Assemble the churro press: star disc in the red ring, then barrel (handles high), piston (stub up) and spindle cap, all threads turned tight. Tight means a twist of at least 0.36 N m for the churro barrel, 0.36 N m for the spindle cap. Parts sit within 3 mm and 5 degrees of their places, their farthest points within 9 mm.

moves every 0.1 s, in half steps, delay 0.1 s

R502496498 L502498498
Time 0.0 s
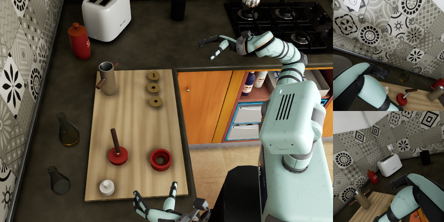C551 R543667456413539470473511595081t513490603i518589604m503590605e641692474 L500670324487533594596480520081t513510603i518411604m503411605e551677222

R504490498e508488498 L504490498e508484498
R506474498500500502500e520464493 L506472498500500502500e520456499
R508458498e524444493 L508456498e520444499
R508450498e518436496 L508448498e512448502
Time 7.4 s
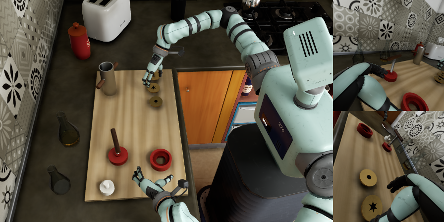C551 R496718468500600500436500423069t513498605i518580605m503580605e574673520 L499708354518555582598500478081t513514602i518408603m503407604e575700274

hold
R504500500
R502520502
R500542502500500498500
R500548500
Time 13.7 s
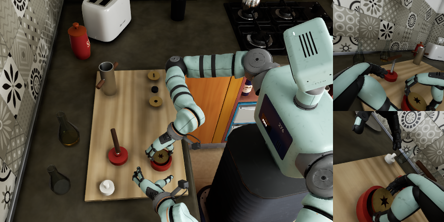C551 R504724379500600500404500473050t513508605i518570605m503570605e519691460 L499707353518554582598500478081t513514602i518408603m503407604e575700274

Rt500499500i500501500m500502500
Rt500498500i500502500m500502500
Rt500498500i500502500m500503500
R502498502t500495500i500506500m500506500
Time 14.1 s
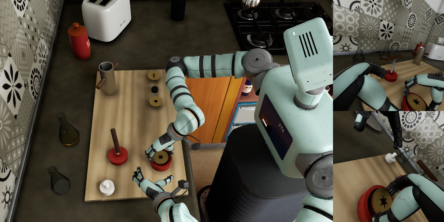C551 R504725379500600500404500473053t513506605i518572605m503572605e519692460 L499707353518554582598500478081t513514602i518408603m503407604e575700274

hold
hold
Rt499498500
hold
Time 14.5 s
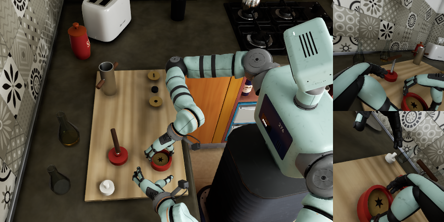C551 R504725379500600500404500473065t513501605i518578605m503578605e519692460 L499707353518554582598500478081t513514602i518408603m503407604e575700274

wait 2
R500474504498500500500t500496500i500504500m500504500e500494502 L502500504
R496450512496504500500e498478508 L504502506
R479448539490514502500 L504504510
R460456569484526506500 L504504512
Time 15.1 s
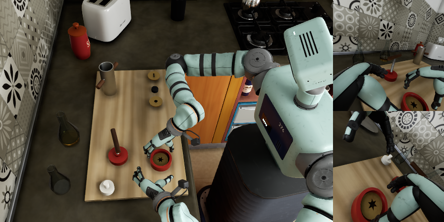C551 R503718381499600498403499475072t513497605i518581605m503581605e519689461 L499708354518554582598500478081t513514602i518408603m503407604e575700274

R450462583482530506500 L504506514
R448462585482530506500 L504508516
R450462583482532506500 L506510516500500502500
R452464581480532507500 L506510516
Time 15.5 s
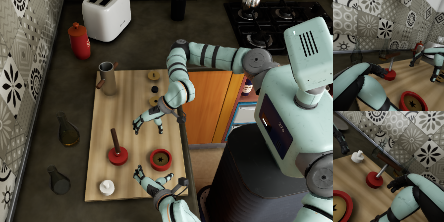C551 R491710399493599484400493498073t513496605i518581605m503582605e523685477 L499710357518554582598500478081t513514602i518408603m503407604e574701275

R452464581480532507500e534496561 L506510518
R450464583482530506500 L507512520
R450464581482530506500 L505514520
R450462581482532508500 L506512518
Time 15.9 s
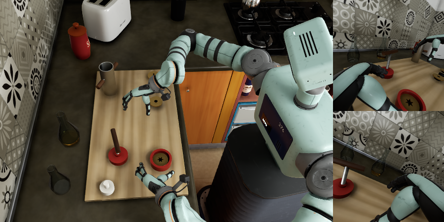C551 R480702417484595472403490523073t513496605i518581605m503582605e531683491 L500714361518555582598500478081t513514602i518408603m503407604e574703276

R452464581482532508500 L506512518
R452464581482532508500 L506514518
R452464581482532508500 L506512516
R450468581482532506500 L506510514
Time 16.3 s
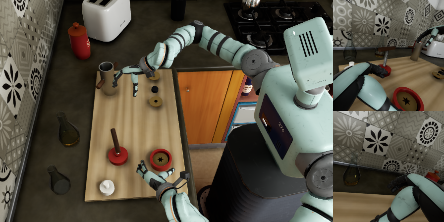C551 R468695435471589464413491548073t513496605i518581605m503582605e539679500 L501717365518555582598500478081t513514602i518408603m503407604e573706278

R450476581482532506500 L504508512
R450482583482530508500 L504508512
R450490583482530508500 L504506510
R452496579482530508500 L506504508
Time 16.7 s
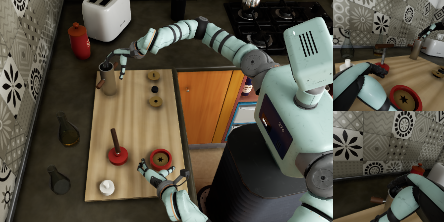C551 R456690454458581460427496568073t513496605i518581605m503582605e544677505 L501720368518555582598500478081t513514602i518408603m503407604e573707280

R462500561486524506500 L504502506
R475500539490518504500 L504500504
R490500518
R500498504 L502498498
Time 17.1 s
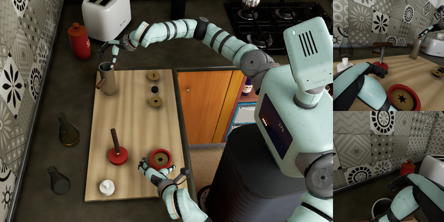C551 R448690466449576459439501579073t513496605i518581605m503582605e545678505 L502721370518555582598500478081t513514602i518408603m503407604e572708280

hold
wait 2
R502496498
L504496500
hold
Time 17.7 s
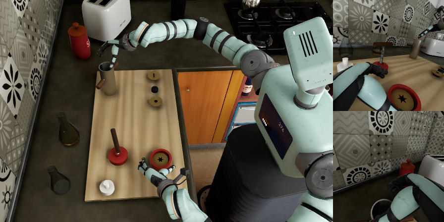C551 R448690466449576459439501579073t513496605i518581605m503582605e545678505 L502721370518555582598500478081t513514602i518408603m503407604e572708280

hold
R504510496500502502500 L506508512
R504524496 L509520522
R504532498 L509522528
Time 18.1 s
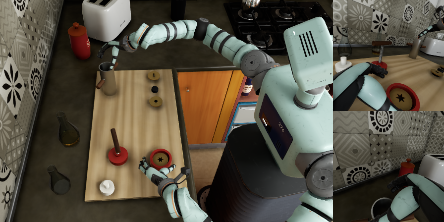C551 R448692466448575460439501579073t513496605i518581605m503582605e545679505 L502723371518555582598500478081t513514602i518408603m503407604e572709281

R504534498500500502500 L509520528
R502530498 L509520526
R502524498 L507516522
R504512498 L506508512
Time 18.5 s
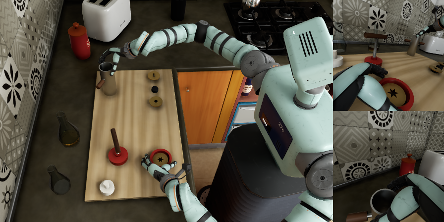C551 R448700466447575460439500580073t513496605i518581605m503582605e546682506 L504728378518555582598500478081t513514602i518408603m503407604e572713285

hold
hold
Rt500502500i500497500m500498500 Lt500496501i500503501m500504501
Rt500507500i500491500m500492500 Lt500490503i500508503m500509502
Rt500511500i500488500m500488500 Lt500488502i500511502m500512501
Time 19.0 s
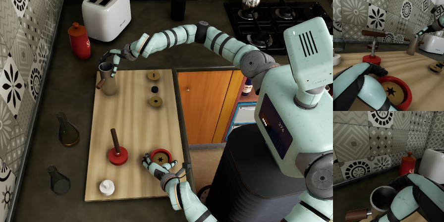C551 R448701466447575460439500580072t513497605i518581605m503581605e546683506 L504729379518555582598500478081t513513602i518409603m503408604e571714286

Rt500510500i500488500m500488500 Lm500511500
Rt500510500m500488500 Li500509500m500512500
Rt500504500i500496500m500499500 Lt500495502i500508501m500506500
Rt501520498i499488499m501495499 Lt501478504i500516501m500510500
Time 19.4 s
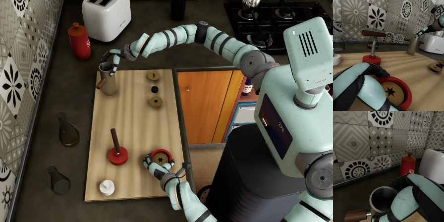C551 R448701466447575460439500580053t513505605i518570605m503570606e546683506 L504729379518555582598500478075t513506603i518420605m503418605e571714286

Rt502535493i499479496m501491497 Lt502460501i499523499m500513499
Rt503538491i499476495m501488497 Lt502456499i499525498m500514499
Rt503539490i499473494m500485497 Lt501457499i499527498m500515499
hold
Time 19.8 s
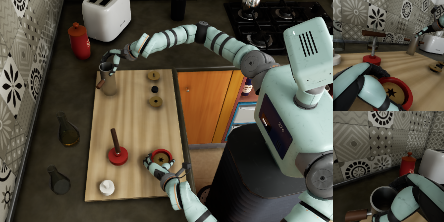C551 R448701466447575460439500580051t513507605i518570605m503571605e546683506 L504729379518555582598500478073t513506605i518421605m503420605e571714286

Rm500485497 Lt501458499
hold
hold
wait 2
R504496496
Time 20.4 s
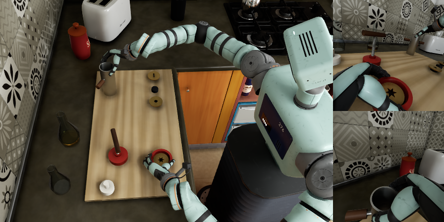C551 R448701466447575460439500580050t513507605i518569605m503570605e546683506 L504729379518555582598500478073t513505605i518421605m503420605e571714286

hold
hold
hold
R506470494500498500500
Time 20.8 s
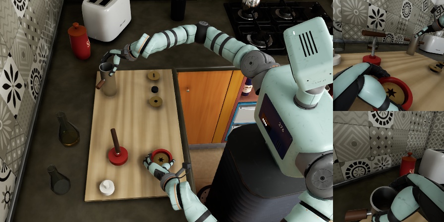C551 R448701465447575460439500580050t513507605i518569605m503570605e546683506 L504729379518555582598500478073t513505605i518421605m503420605e571714286

R512448484500490500500 L502498498
R531452457502472500500
R552466429500452500500
R560478415500444500500
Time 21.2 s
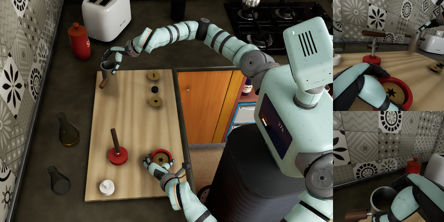C551 R452694458454575453428500569050t513507605i517569605m502570605e547680507 L504729379518555582598500478073t513505605i518421605m503420605e571714286

R560484411500442500500 L504500500
R560488409500440500500 L502500500
R558486407500440500500
R558488407498440500500
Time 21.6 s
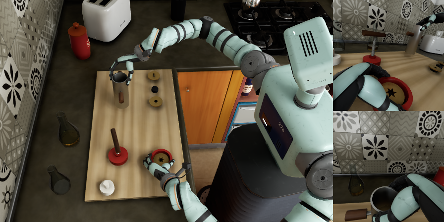C551 R466692438479576438405499532050t513507605i517569605m502570605e549679509 L504729379518555582598500478073t513505605i518421605m503420605e571714286

R558488407498442500500 L502500498t500459499m501515499
R560486407500442500500t502539489
R560486407500440500500
R558488405498440498500e453532451 L504502498
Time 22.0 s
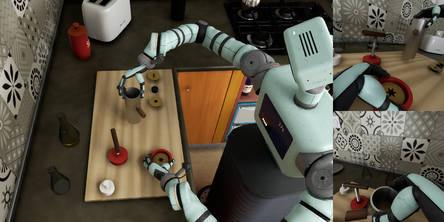C551 R479690418508576435401500488050t512507605i517569605m502570605e544682505 L504729379518555582598500478073t513505605i518421605m504420605e571714286

R558488405500440498500e447528441
R558490403500440500500e446524433 L502502500
R558490403498442500500e448522425
R560492403500442500500
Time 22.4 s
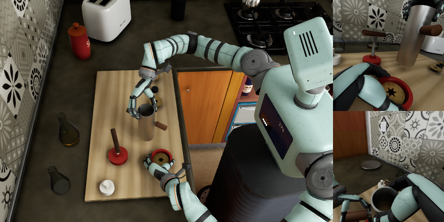C551 R492689397536576445416500446050t511507605i517569605m502571605e533687493 L504729379518554582598500478073t514505605i518421605m504420605e571714286

R558496409500444500500
R544504431500454500500
R527510457498466500500
R515506480498482500500
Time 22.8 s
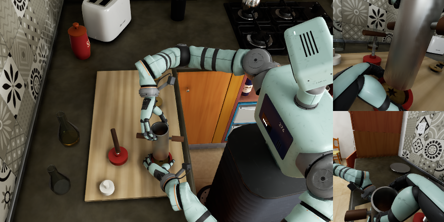C551 R503689381554576463443501418050t511507605i517569605m502571605e524689476 L504729378518554582598500478073t514505605i518421605m504420605e571714286

hold
hold
hold
Rt505539490
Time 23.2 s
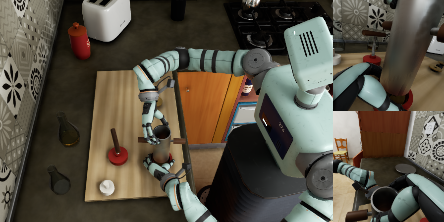C551 R504690379555576465447500415050t511507605i517569605m502571605e523691473 L504729378518554582598500478073t514505605i518421605m504420605e571714286

hold
R500498500
hold
hold
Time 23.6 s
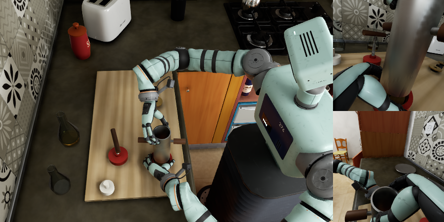C551 R504691379555576465447500416050t512507605i517569605m502571605e523691473 L504729378518554582598500478073t514505605i518421605m504420605e571714286

Lt498459499
hold
hold
R504506498502500502500
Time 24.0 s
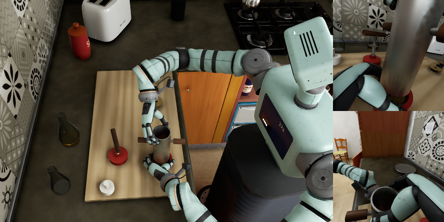C551 R504691379555575465446500416050t512507605i517569605m502571605e523691473 L504729378518554582598500478073t514505605i518421605m504420605e571714286

R506518496504500504500
R504518498504500502500
R502512500502502500500
R502508500500510500500
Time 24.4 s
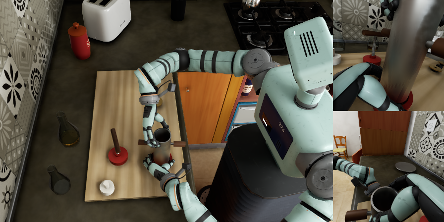C551 R504694379554577466446501416050t512507605i517569605m502571605e523692473 L504729378518554582598500478073t514505605i518421605m504420605e571714286

R502502502500520502500
R502502504502528500500
R502502502502534500500 L502502500
R502502502500538500500e509502522
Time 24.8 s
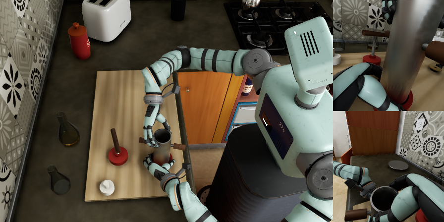C551 R505695379548577458433501426050t513507605i518569605m503570605e525692476 L504729378518554582598500478073t514505605i518421605m504420605e571714286

R502502502500538500500
R502500502500536500500
R502500502500536500500
R502502502500538500500
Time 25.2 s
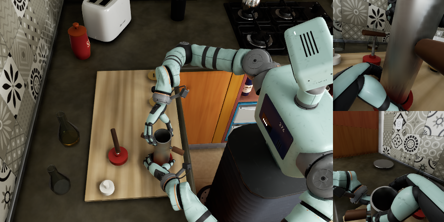C551 R504695379534577446415500447050t513507605i518569605m503570605e526691481 L504729379518554582598500478073t514505605i518421605m504420605e571714286

R502502500502538500500
R502502500502536498500
R502502500500532498500
R502500500500520500500
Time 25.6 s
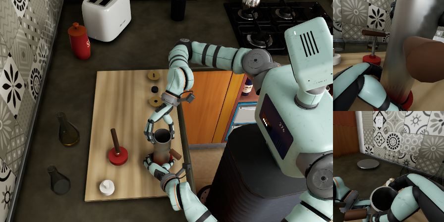C551 R504695379518577439404501472050t513507605i518569605m503570605e526688482 L504729379518554582598500478073t514505605i518421605m504420605e571714286

hold
hold
R500496500500500500500
hold
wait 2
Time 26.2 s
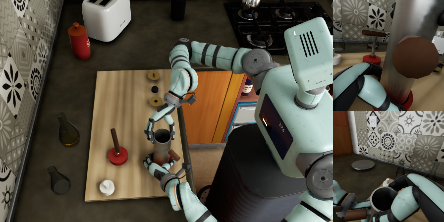C551 R504695379514577438403500478050t513507605i518569605m503570605e526687481 L504729379518554582598500478073t514505605i518421605m504420605e571714286

R502496500
Lt497460499m500516499
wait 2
Rt502538491i499476495
R502498500t501519498i500488499m501493499 Lt498456498i499530497m500517499
Rt500499500i501500500m500500501 Lt498455498
Ri500501500m500501500
Rt500499500i500502500m500502500 Lt498456498
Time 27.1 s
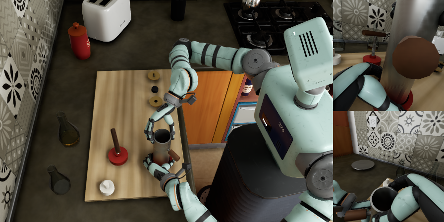C551 R504695379514577438402500478054t513505605i518570605m503571606e526687481 L504729378518554582598500478073t513505605i519421605m504420605e571714286

Rt500499500i499502500m500502500
Rt500498500i500503500m500503500
Rt500493499i500508500m500508500
Rt500492500i500509500m500510500
Rt500495500i500506500m501506500
Rt500499500m501501500
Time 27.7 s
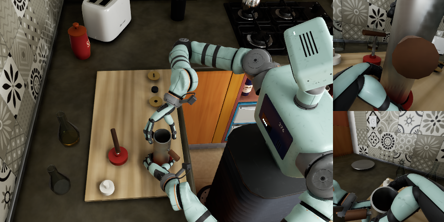C551 R504695379514577438402500478068t513498604i518579606m503579606e526687481 L504729378518554582598500478073t513505605i519421605m504420605e571714286

R504498500508502508500t500496500i500506500m501505500
R506496498517508522500t500493499i500508499m500508500
R510494496523510535500
R512494496527512541500i500503499m500504499
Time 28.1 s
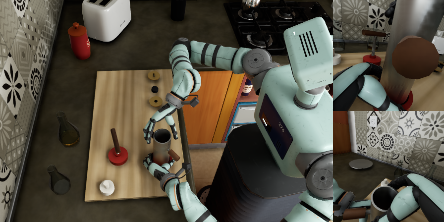C551 R504695379507582443402494480081t513493604i518586605m504586606e524685479 L504729379518554582598500478073t513505605i519421605m504420605e571714286

R512494498529512543500
R514496498531512545500
R516498498531512545500
R518500498529514543500
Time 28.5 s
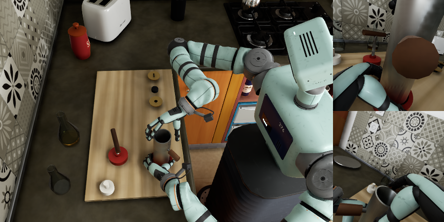C551 R506695379474589463407466485081t513490603i518588605m503589605e520679470 L504729378518554582598500478073t513505605i519421605m504420605e571714286

R518502500527512541500
R516502500523510535500
R509502478517504520500
R499502444510498502500
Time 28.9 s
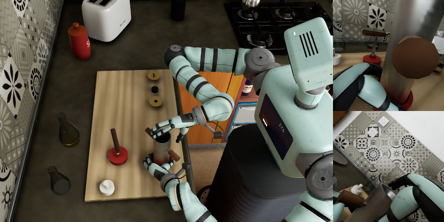C551 R508696380445582484419443483081t513490603i518588605m503590605e516677457 L504729378518554582598500478073t513505605i519421605m504420605e571714286

R480504425506496488500
R456504427505496478500
R433504442507494472500
R415506464507492470500 Lt499456498
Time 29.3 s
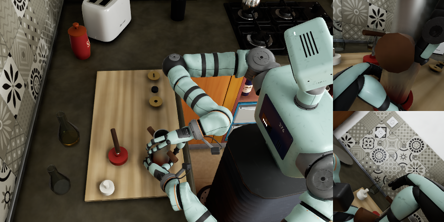C551 R503697366451586489416450478081t512488603i518588605m503590605e515676445 L504729378518554582598500478073t513505605i519421605m504420605e571714286

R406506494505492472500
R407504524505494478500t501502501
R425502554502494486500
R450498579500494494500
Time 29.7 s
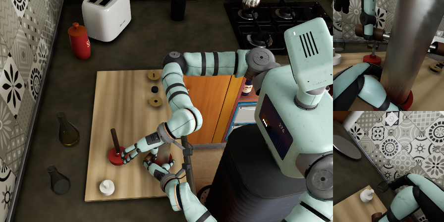C551 R484700363471595492409470472081t513488603i518588605m503590605e515675448 L504729378518554582598500478073t513505605i519421605m504420605e571714286

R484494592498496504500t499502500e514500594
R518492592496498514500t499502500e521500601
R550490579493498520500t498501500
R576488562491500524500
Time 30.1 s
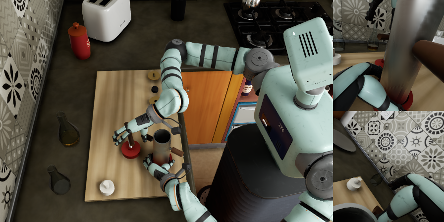C551 R480699381469595490411467469081t514490603i518588605m503590605e519676467 L504729378518554582598500478073t513505605i519421605m504420605e571714286

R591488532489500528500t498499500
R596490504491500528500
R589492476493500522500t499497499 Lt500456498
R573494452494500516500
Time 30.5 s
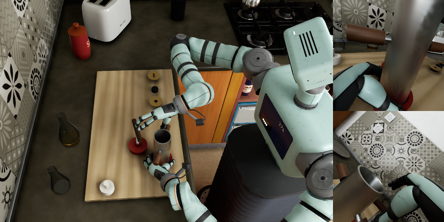C551 R498697390450585483420448472081t512493604i518588605m503590605e522679476 L504729379518555582598500478073t513505605i519421605m504420605e571714286

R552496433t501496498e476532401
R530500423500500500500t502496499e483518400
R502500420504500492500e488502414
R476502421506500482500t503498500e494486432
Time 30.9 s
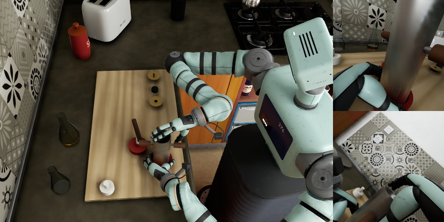C551 R508697376445581482423442473081t510489603i518588605m503590605e517686456 L504729378518554582598500478073t513505605i519421605m504420605e571714286

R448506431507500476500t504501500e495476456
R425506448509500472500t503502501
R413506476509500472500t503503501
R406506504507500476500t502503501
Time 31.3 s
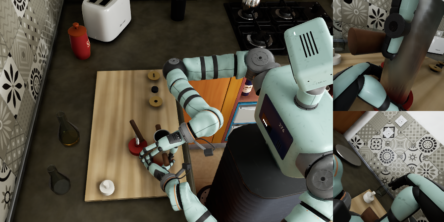C551 R498699361460591488414458470081t513487602i518588605m503590605e516682445 L504729378518554582598500478073t514505605i519421605m504420605e571714286

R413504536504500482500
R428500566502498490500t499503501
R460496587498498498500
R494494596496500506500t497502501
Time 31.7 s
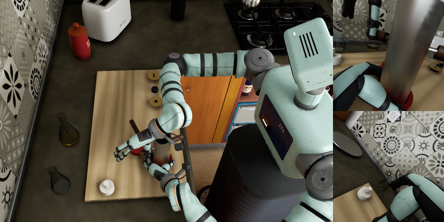C551 R480701368474596492409472469081t516489603i518588605m503590605e516680452 L504729378518554582598500478073t514505605i519421605m504420605e571714286

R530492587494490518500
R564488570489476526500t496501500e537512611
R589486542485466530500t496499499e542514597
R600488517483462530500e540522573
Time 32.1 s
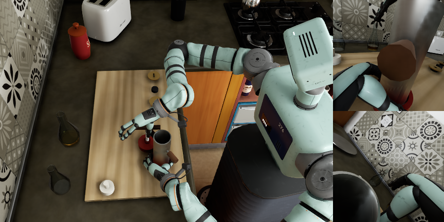C551 R485699386463592484416460463081t514492604i518588605m503590605e522682475 L504729378518554582598500478073t514505605i519421605m504420605e571714286

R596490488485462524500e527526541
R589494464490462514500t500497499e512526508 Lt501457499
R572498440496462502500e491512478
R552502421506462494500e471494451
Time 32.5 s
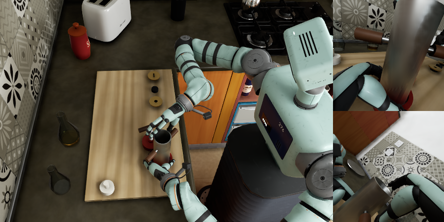C551 R505697384455581463438442447081t510491603i518588605m503590605e528687485 L504729379518555582598500478073t514505605i519421605m504420605e571714286

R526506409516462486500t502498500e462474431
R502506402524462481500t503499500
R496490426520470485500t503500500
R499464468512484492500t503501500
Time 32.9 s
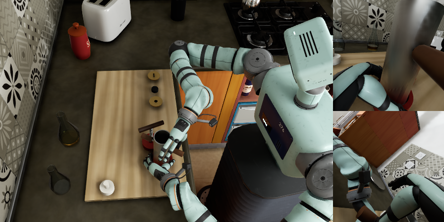C551 R511699364474589462452454425081t511487602i518588605m503590605e520682471 L504729379518555582598500478073t514506605i519421605m504420605e571714286

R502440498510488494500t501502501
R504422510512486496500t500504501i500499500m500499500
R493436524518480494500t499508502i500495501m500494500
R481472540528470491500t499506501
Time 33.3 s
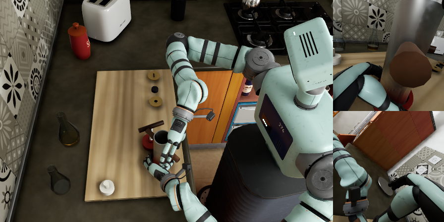C551 R512688361483593469460464416081t514490603i518587605m503589605e519668467 L504729378518554582598500478073t514506605i519421605m505420605e571714286

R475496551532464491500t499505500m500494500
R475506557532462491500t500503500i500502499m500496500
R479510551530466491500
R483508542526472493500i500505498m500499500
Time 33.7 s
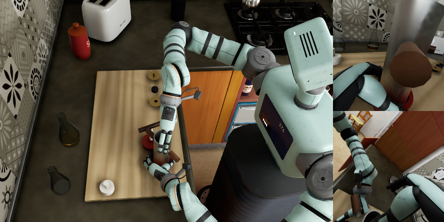C551 R507686372495599488481487403071t513497604i517579607m504582605e521660471 L504729378518554582598501478073t514506605i519421605m504420605e571714286

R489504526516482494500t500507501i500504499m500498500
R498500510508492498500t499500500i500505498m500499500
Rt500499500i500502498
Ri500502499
